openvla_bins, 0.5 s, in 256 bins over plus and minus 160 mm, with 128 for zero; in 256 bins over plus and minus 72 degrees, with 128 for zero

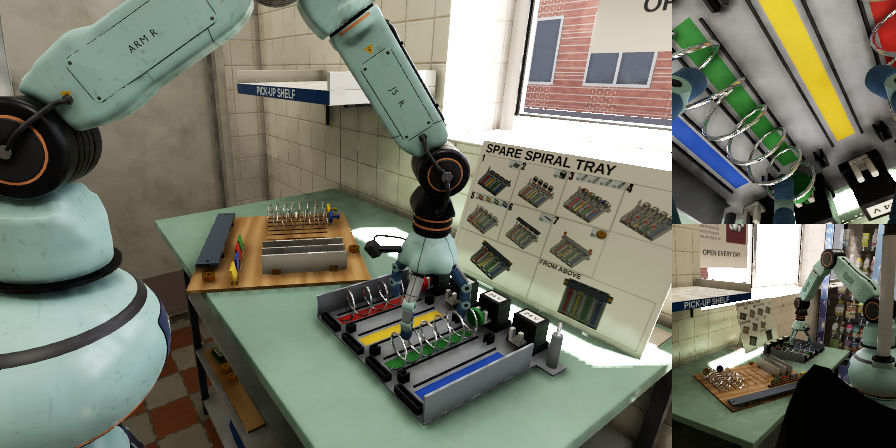R 145 146 719, -2 91 41, 50 -34 80, 120, tips 0 -67 147, 60 35 146, -58 34 146. Base. Camera 451, 0 -94 -35

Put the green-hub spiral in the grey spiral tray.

128 128 128 128 128 128 171 128 140 128 128 128 128 136 123 128 128 128 128
